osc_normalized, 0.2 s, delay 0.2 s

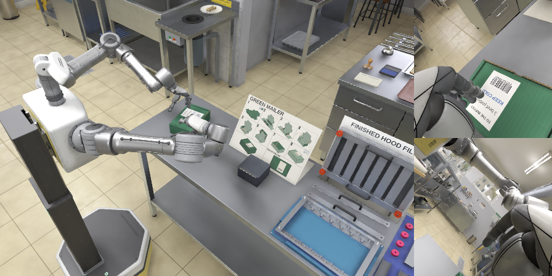R 538 -225 179, 6 65 -76, -28 74 61, 46, tips 12 8 134, 16 93 135, 7 47 81, -11 43 71. L 644 -31 142, -20 1 -98, -98 7 20, 104, tips 9 10 133, 24 -112 135, 7 -113 135, -11 -113 131. Base. Camera -183 -1211 1245, 48 55 -68, 75 -66 -1

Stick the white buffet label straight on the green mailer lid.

[0.000, -0.002, -0.001, 0.000, 0.000, 0.000, 0.11, 0.000, 0.000, 0.000, 0.000, 0.000, 0.000, 0.000, 0.000, 0.000, 0.000, 0.000, 0.000, -0.112, 0.215, 0.091, 0.000, 0.000, 0.000, -1.00, 0.000, 0.000, 0.000, 0.000, 0.000, 0.000, 0.000, 0.000, 0.000, 0.000, 0.000, 0.000, 0.000, 0.000, 0.000]
